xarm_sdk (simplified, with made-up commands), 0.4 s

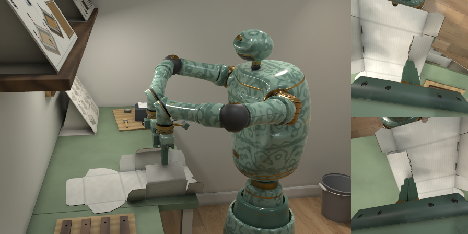R 523 -9 133, 0 1 -100, -1 100 1, 0. L 522 160 133, 0 0 -100, 0 100 0, 0. Base. Camera 819 1412 766, -24 -91 -33, -97 25 2
right.set_servo_cartesian([523.0, -8.6, 132.5, 179.6, -0.1, -179.7])
right.set_gripper_position(0)
left.set_servo_cartesian([521.8, 159.8, 133.2, -180.0, 0.0, -179.9])
left.set_gripper_position(0)
base.move(0.0, 0.0, 0.0)

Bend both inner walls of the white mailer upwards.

right.set_servo_cartesian([497.4, 18.3, 141.4, 176.8, 3.3, -159.0])
right.set_gripper_position(328)
left.set_servo_cartesian([499.4, 173.1, 150.5, -178.7, 1.4, -200.2])
left.set_gripper_position(239)
base.move(0.1, 0.0, 0.0)
